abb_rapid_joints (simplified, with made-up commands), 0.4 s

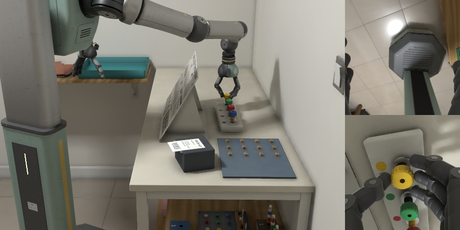R joints 59 39 -41 35 -84 -36 143, 607 -481 80, 0 0 -100, 36 -93 0, 27, tips 0 -23 145, 23 17 145, 0 22 147, -23 17 145. L joints 95 36 -116 113 -67 -5 -105, 454 171 137, 0 0 -100, 0 -100 0, 126, tips 0 76 145, 23 -74 147, 0 -74 147, -23 -74 147. Torso joints 832. Base. Camera -1171 -1075 721, 83 41 -37, 44 -90 -1
T_ROB_R: MoveAbsJ [58.8,38.8,-41.0,35.0,-83.9,-36.1,142.7], v10, fine, tool0;
T_ROB_R: g_MoveTo 26.8;
T_ROB_R: Set_thumb [0.0,-22.7,144.9];
T_ROB_R: Set_index [23.0,17.3,145.3];
T_ROB_R: Set_middle [0.0,21.8,146.7];
T_ROB_R: Set_ring [-23.0,16.9,145.3];
T_ROB_L: MoveAbsJ [95.1,36.0,-115.9,112.8,-67.2,-4.9,-105.1], v10, fine, tool0;
T_ROB_L: g_MoveTo 126.1;
T_ROB_L: Set_thumb [0.0,75.7,144.9];
T_ROB_L: Set_index [23.0,-74.1,146.5];
T_ROB_L: Set_middle [0.0,-74.1,146.5];
T_ROB_L: Set_ring [-23.0,-74.1,146.5];
Set_torso [832.1];
Set_base [0.0,0.0,0.0];

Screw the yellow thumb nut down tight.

T_ROB_R: MoveAbsJ [61.4,39.6,-49.6,35.0,-82.7,-29.3,108.7], v100, fine, tool0;
T_ROB_R: g_MoveTo 32.4;
T_ROB_R: Set_thumb [0.0,-26.0,145.1];
T_ROB_R: Set_index [23.0,21.9,145.3];
T_ROB_R: Set_middle [0.0,26.0,146.5];
T_ROB_R: Set_ring [-23.0,21.5,145.3];
T_ROB_L: MoveAbsJ [95.0,36.0,-115.9,112.8,-67.2,-5.0,-105.0], v10, fine, tool0;
Set_torso [833.0];
Set_base [-0.2,-0.1,0.0];
